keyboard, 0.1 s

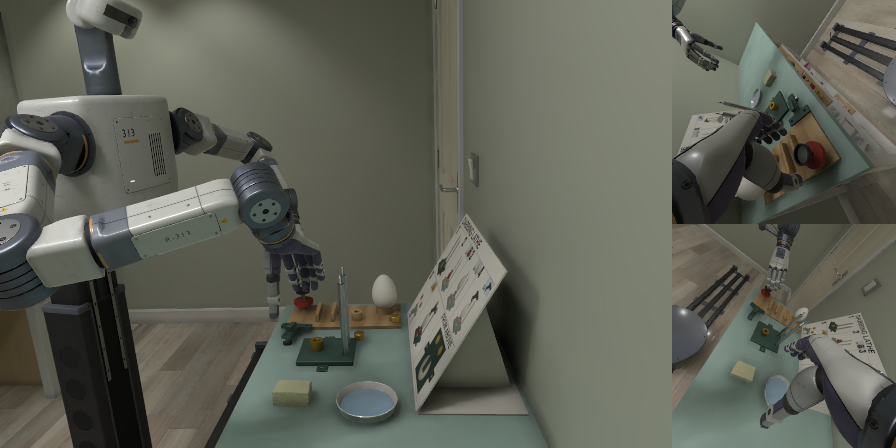R -101 309 772, 0 100 0, 27 0 96, 96, tips 15 -12 123, 21 106 124, 4 106 125, -13 107 122, -28 104 102. L -121 438 1232, 34 94 -3, 9 1 100, 66, tips 15 -7 125, 21 -87 125, 4 -87 125, -12 -88 122, -27 -90 109. Base. Camera 1340, -2 24 97, 100 6 0

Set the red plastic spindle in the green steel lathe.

L> f2
